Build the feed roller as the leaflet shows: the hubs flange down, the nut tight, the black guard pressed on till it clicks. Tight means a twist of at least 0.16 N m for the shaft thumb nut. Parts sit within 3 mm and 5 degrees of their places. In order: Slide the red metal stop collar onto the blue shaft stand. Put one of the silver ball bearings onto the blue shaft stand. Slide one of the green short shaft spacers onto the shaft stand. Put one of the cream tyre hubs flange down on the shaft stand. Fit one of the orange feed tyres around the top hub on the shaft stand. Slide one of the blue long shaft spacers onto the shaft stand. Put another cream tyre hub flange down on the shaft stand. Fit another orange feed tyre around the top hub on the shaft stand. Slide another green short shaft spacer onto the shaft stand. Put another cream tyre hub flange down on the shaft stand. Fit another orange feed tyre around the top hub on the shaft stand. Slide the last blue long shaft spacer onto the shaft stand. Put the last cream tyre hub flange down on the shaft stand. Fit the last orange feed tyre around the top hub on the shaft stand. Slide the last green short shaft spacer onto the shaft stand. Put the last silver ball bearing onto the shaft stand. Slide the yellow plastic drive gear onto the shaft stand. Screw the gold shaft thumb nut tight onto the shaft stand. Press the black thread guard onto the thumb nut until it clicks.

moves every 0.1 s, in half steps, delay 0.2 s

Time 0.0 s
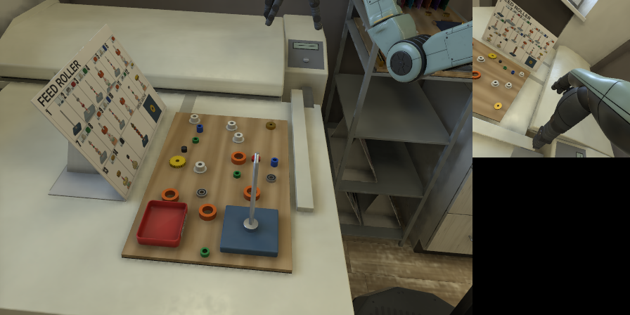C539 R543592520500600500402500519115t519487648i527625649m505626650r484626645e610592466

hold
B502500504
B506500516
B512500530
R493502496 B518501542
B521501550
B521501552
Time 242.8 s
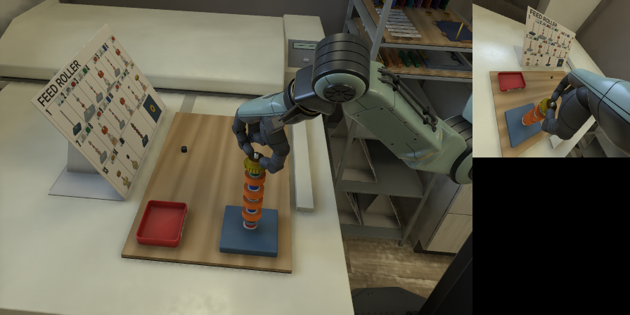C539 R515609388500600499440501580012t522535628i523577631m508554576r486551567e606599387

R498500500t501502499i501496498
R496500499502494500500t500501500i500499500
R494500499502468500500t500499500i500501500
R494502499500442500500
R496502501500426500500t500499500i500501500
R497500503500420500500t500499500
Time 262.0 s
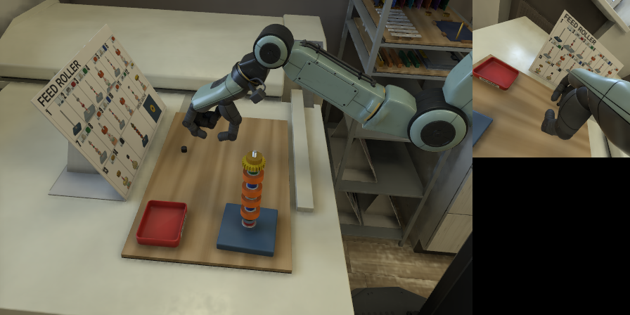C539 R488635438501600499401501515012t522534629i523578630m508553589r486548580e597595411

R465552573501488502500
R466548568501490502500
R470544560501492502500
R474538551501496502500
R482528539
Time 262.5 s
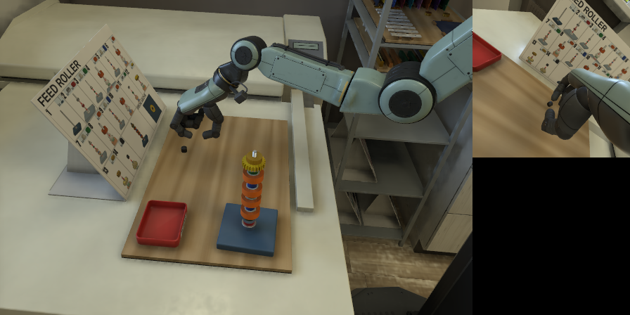C539 R479647455501600500400501504012t522534629i523578630m508553589r486548580e585585423

R488518524
R494508509
hold
hold
hold
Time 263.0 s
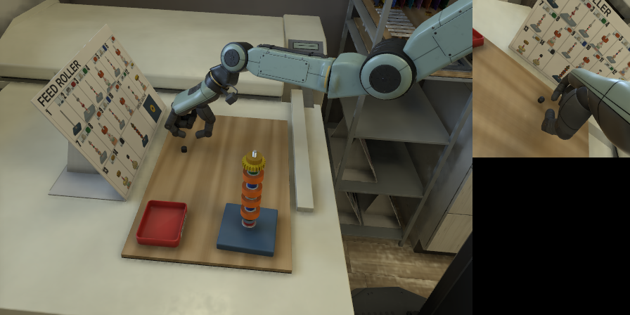C539 R475653463500600500400500503012t522534629i523578630m508553589r486548580e580581427

R492506492
R482514483
R477516478
R477516478
R487520486
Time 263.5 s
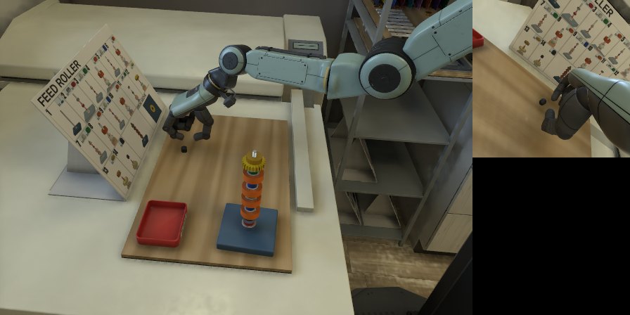C539 R472655460500600500400500503012t522534629i523578630m508553589r486548580e577579426

R497524497
R500522500
R500518500
R500510500
hold
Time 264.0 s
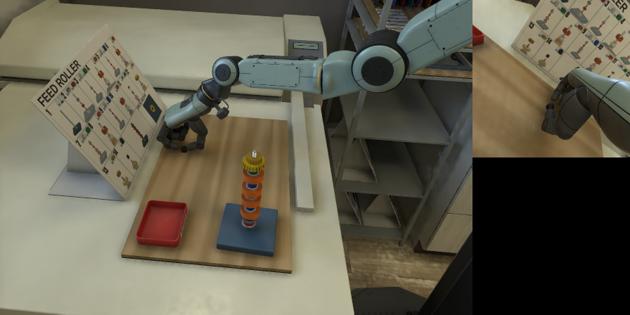C539 R470661458500600500400500503012t522534629i523578630m508553589r486548580e574576427

hold
Rt500501500i500499501
Rt500505500i500496501
hold
Ri500495500
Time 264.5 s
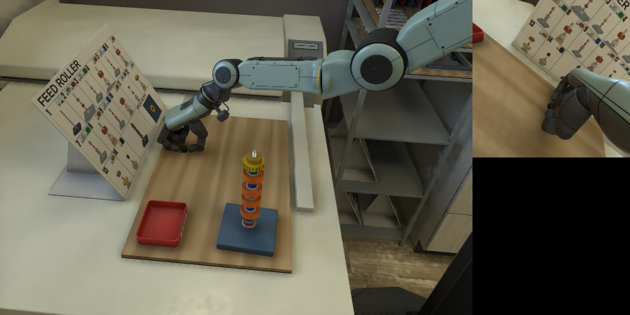C539 R470661458500600500400500503010t522536629i524577630m508553589r486548580e574576427

Ri501495500
Rt500501500i501495500
Rt500501500i501495500
Rt500500499i500498499m500500499r500500499
Rt501505497i501495497m500499496r500500496
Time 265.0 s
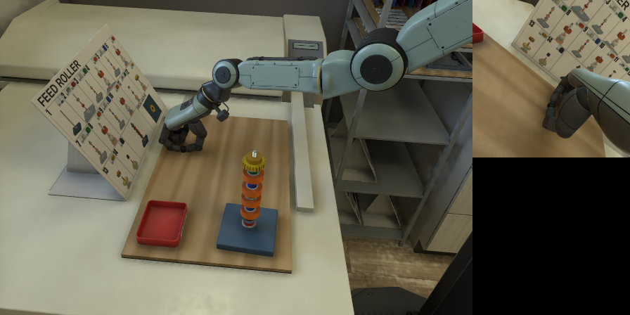C539 R470661458500600500400500503004t522539629i524571631m508553589r486548580e574576427

Rt501508495i501492495
Ri501493496m500500496r500500496
Rt501509497i501491497m500500496r500500497
Rm500500496r500500497
Rm500500496r500501497
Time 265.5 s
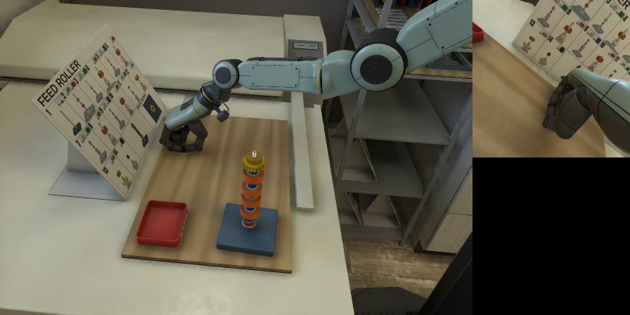C539 R470661458500600500400500503002t522540627i524570629m508552584r486548575e574576427

Ri502491496m500500496r500501497
R500498500
R500482500m500500496r500501497
R501464496
R508456484
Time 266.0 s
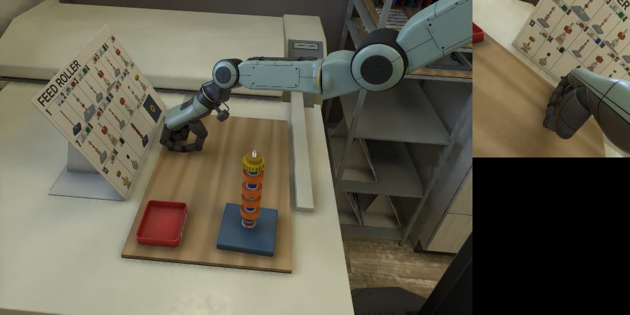C539 R470658458500600500400500503001t522540628i525569630m508552578r486550570e574576427

R518456472m500502499r500501498
R522454462
R529452452
R533454444
R537450437
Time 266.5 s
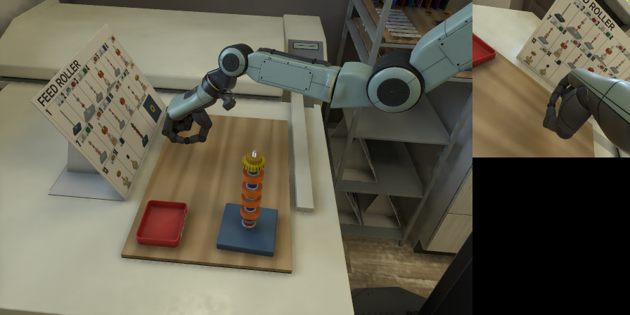C539 R475647449499600501400499503002t522540628i525569630m508554576r486551568e585586419

R542444432
R544442427
R544442427499498498500
R542442426
R544442427
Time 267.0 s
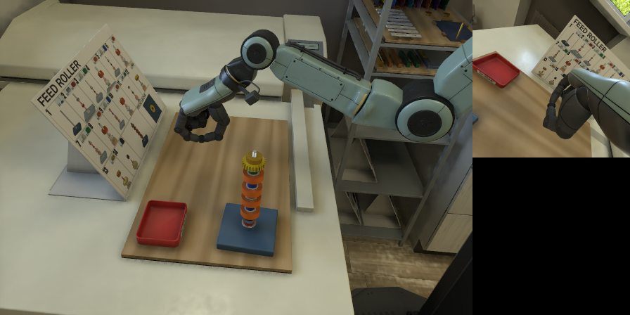C539 R487631431499600501400499503002t522540628i525569630m508554576r486551567e597595410

R544442427
R544440427
R542440426
R542442426
R544442427
